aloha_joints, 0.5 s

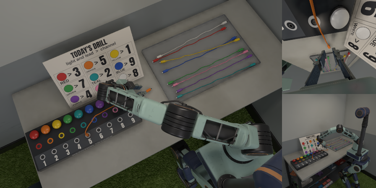R joints -61 54 -27 79 -9 72 127, 474 251 79, 8 -59 -81, 99 13 0, 29. Torso joints 282. Base. Camera 91 437 1178, 31 -15 -94, -45 -89 -1
[-1.061, 0.934, -0.467, 1.375, -0.158, 1.256, 2.216, 0.21, 0.282, 0.000, 0.000, 0.000]

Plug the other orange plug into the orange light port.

[-1.064, 0.929, -0.468, 1.452, -0.180, 1.164, 2.199, 0.21, 0.282, 0.000, 0.000, 0.000]
